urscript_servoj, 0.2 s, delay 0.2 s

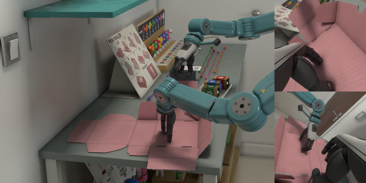R joints 66 47 -61 106 79 -56 -9, 502 -123 167, 7 13 -99, 50 85 15, 29, tips 16 17 107, 16 77 108, 6 43 74. L joints 50 16 -44 71 65 -69 -46, 536 60 17, 1 0 -100, -25 97 -1, 58, tips 16 -11 124, 21 -84 125, 4 -85 125. Torso joints 322. Base. Camera 331 1531 653, 20 -93 -30, -98 -20 -3
servoj([1.1599, 0.8269, -1.0687, 1.8525, 1.3865, -0.9704, -0.1593]) # right
rq_move(179) # right
set_thumb([0.016, 0.017, 0.107]) # right
set_index([0.016, 0.077, 0.108]) # right
set_middle([0.006, 0.043, 0.074]) # right
servoj([0.8797, 0.2789, -0.7763, 1.2408, 1.1273, -1.1968, -0.7942]) # left
rq_move(100) # left
set_thumb([0.016, -0.011, 0.124]) # left
set_index([0.021, -0.084, 0.125]) # left
set_middle([0.004, -0.085, 0.125]) # left
set_torso([0.322])
set_base([0.000, 0.000, 0.0000])

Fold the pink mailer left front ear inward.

servoj([1.1362, 0.8028, -1.1054, 2.0649, 0.9724, -1.0983, 0.4476]) # right
set_thumb([0.016, 0.016, 0.107]) # right
set_index([0.016, 0.078, 0.107]) # right
set_middle([0.006, 0.044, 0.074]) # right
servoj([0.8719, 0.2736, -0.7801, 1.2171, 1.1268, -1.1886, -0.8065]) # left
rq_move(109) # left
set_thumb([0.017, -0.014, 0.125]) # left
set_middle([0.004, -0.085, 0.126]) # left
set_base([0.000, 0.000, 0.0004])
